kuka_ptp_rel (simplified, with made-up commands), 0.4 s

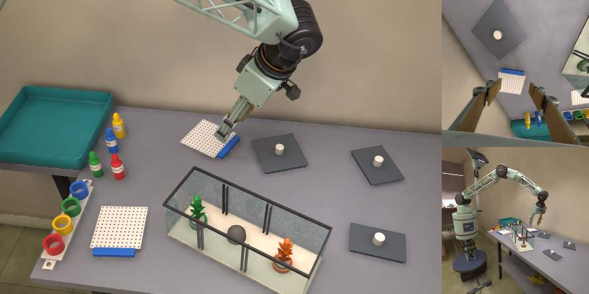R joints -31 60 66 21 70 46, 754 576 918, -36 17 -92, -42 -91 0, 83. Torso joints 147. Base. Camera 830 -215 1653, -9 69 -72, 99 13 0

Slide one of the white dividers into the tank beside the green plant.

PTP_REL {A1 -1.75, A2 3.63, A3 0.46, A4 -2.44, A5 -6.77, A6 2.32}
GRIP(112.8)
